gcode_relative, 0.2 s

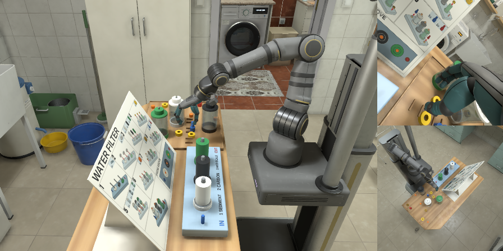R 434 -23 111, -1 0 -100, 100 -10 -1, 40, tips 13 13 104, 20 66 105, 5 66 106. Base. Camera 408 883 684, 2 -84 -55, -100 -2 0

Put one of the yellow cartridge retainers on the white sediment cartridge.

G91 G1 X8.6 Y-15.0 Z-10.7 A0.1 B0.1 C-8.1 S40.2
